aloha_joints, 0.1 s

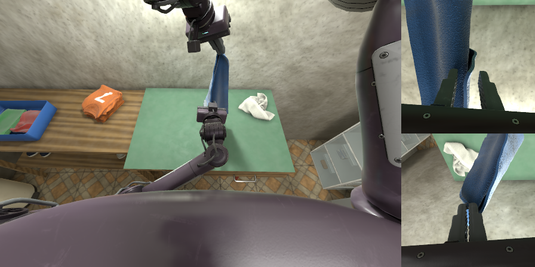R joints 133 -15 -133 65 -84 30 161, 596 -65 494, 33 -47 -82, 25 88 -40, 2. L joints 14 -2 -60 93 65 -37 -12, 560 -39 275, 93 2 -37, 2 99 11, 28. Torso joints 844. Base. Head 0 60. Camera 122 0 778, 50 0 -87, 0 -100 0
[0.252, -0.033, -1.052, 1.618, 1.135, -0.647, -0.216, 0.25, 2.313, -0.259, -2.329, 1.132, -1.464, 0.529, 2.816, 0.02, 0.844, 0.000, 0.000, 0.000, -0.001, 1.048]

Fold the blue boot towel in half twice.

[0.253, -0.034, -1.051, 1.618, 1.134, -0.649, -0.217, 0.00, 2.312, -0.261, -2.330, 1.129, -1.466, 0.530, 2.817, 0.00, 0.844, 0.000, 0.000, 0.000, 0.000, 1.047]
